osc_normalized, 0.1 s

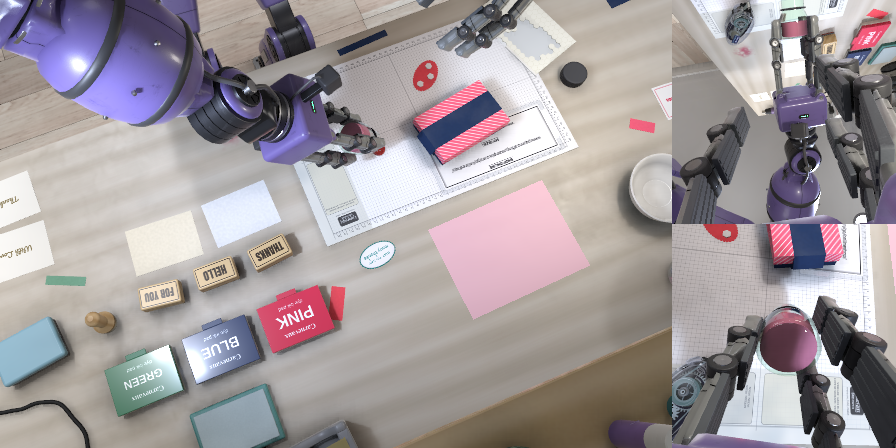R 561 74 833, 6 64 -77, 99 -12 -2, 38. L 526 210 1002, 7 -77 -64, 100 9 0, 63. Camera 880 -83 1651, -24 10 -97, 38 93 0

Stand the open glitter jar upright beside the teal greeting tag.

[-0.010, -0.010, 0.066, 0.116, 0.014, 0.021, 0.59, 0.002, -0.033, -0.006, -0.064, -0.014, 0.000, 0.01]
